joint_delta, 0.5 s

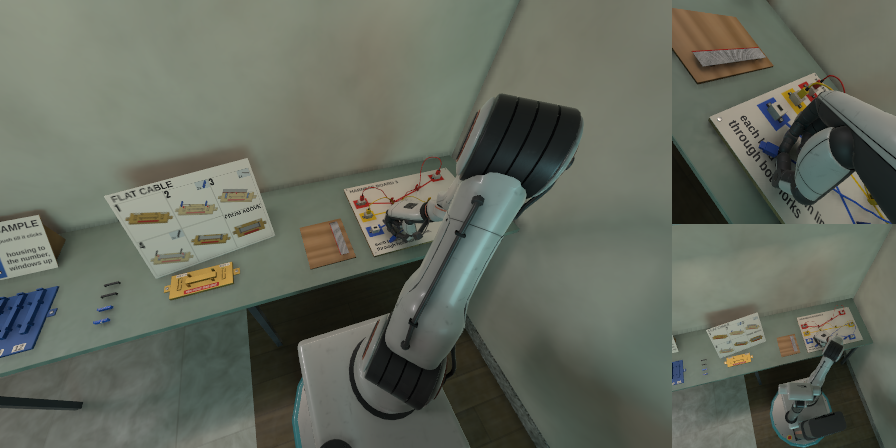R joints 45 26 123 -102 -41 63, 474 -244 813, -2 -3 -100, 92 39 -3, 0, tips 24 54 154, 27 74 157, 9 62 99, -14 58 88, -30 57 80. Torso joints 518. Base. Camera 13 134 1580, 59 -18 -78, -29 -96 0

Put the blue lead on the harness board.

R500500500501500499515t500486501i497517500m500500504r499500504l500500503 B500500500
